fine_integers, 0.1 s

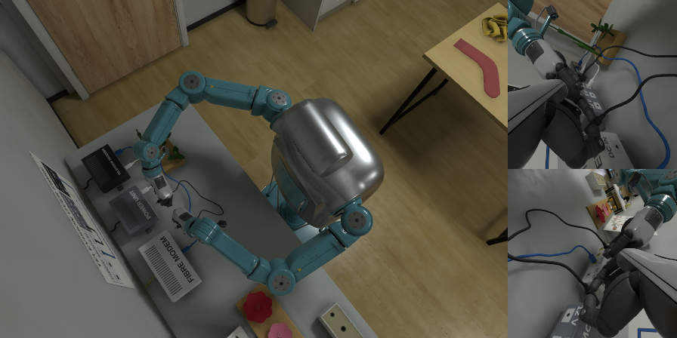R 598 -193 925, 32 7 -95, -13 99 3, 2, tips 17 34 106, 19 56 108, 7 45 62. L 581 -73 928, 33 1 -94, -14 99 -4, 0, tips 16 -35 106, 20 -55 108, 6 -45 63. Base. Camera 557 265 2182, -24 -29 -93, -86 51 6
59787,-19325,92505,-1716,28073,741,151,1694,3417,10642,1863,5628,10801,670,4507,6221,58113,-7334,92805,-2089,27988,-239,5,1627,-3517,10555,2021,-5550,10813,648,-4494,6250,0,0,0

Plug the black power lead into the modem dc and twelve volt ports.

59777,-19326,92524,-1716,28072,741,0,1845,4432,10134,2153,4498,10064,669,4481,6144,58106,-7330,92823,-2090,27987,-239,36,1865,-4432,10132,2072,-4458,10140,647,-4486,6172,-13,-3,0
